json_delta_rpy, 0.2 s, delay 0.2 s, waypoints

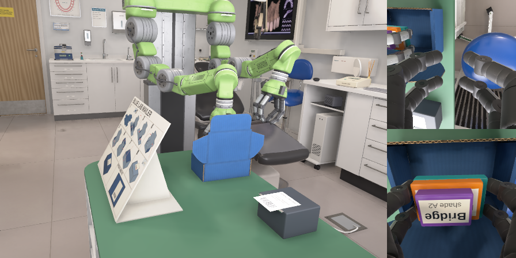R 571 -4 849, 0 0 -100, 1 100 0, 80, tips 19 -48 147, 18 47 147, -18 47 147, -18 -49 147. L 574 171 945, 0 -26 -97, 1 97 -26, 24, tips 18 22 145, 18 -19 145, -18 -19 145, -18 18 145. Base. Camera 1536 -490 1216, -90 35 -27, 35 94 3

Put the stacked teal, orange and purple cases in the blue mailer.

{"right": {"position": {"x": 0.1, "y": 0.2, "z": -13.4}, "rotation": {"roll": 0.0, "pitch": 0.3, "yaw": 0.5}, "grip": 0.52, "thumb": {"thumb_x": 0.0, "thumb_y": 12.3, "thumb_z": -0.3}, "index": {"index_x": 0.0, "index_y": -19.0, "index_z": -1.1}, "middle": {"middle_x": 0.0, "middle_y": -18.9, "middle_z": -1.1}, "ring": {"ring_x": 0.0, "ring_y": 20.0, "ring_z": -1.0}}, "left": {"position": {"x": -0.8, "y": 0.0, "z": -0.1}, "rotation": {"roll": 0.2, "pitch": 0.0, "yaw": 0.1}, "grip": 0.26, "thumb": {"thumb_x": 0.0, "thumb_y": 2.5, "thumb_z": 0.9}, "index": {"index_x": 0.0, "index_y": -5.7, "index_z": 1.4}, "middle": {"middle_x": 0.0, "middle_y": -5.7, "middle_z": 1.4}, "ring": {"ring_x": 0.0, "ring_y": 5.1, "ring_z": 1.4}}, "base": {"forward": 0.3, "left": 0.5, "turn_left": 0.0}}
